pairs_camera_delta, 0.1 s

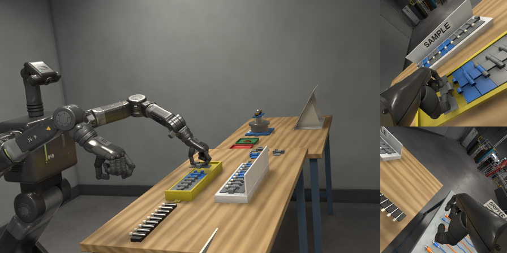R -212 155 1225, 11 98 18, 98 -7 -21, 21, tips 17 22 106, 17 73 107, 6 44 74, -10 40 66, -22 39 60. L 49 181 1925, 11 98 18, -93 3 37, 8, tips 17 -30 107, 19 -62 108, 6 -45 62, -10 -43 56, -22 -42 50. Base. Camera 580, -11 -98 -18

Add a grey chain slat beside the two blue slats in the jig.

R: position x=+0 y=+0 z=+0 grip=+1 thumb thumb_x=+0 thumb_y=+0 thumb_z=+0 index index_x=+0 index_y=+0 index_z=+0 middle middle_x=+0 middle_y=+1 middle_z=+0 ring ring_x=+0 ring_y=+0 ring_z=+1 little little_x=+0 little_y=+0 little_z=+0 | L: position x=+1 y=+5 z=+1 rotation rx=-1.3 ry=-0.3 rz=-0.5 grip=-8 thumb thumb_x=+0 thumb_y=-7 thumb_z=-3 index index_x=+0 index_y=+8 index_z=-4 middle middle_x=+0 middle_y=+0 middle_z=+0 ring ring_x=+0 ring_y=+1 ring_z=+0 little little_x=+0 little_y=+0 little_z=+0 | base forward=+0 left=+0 turn_left=+0.0
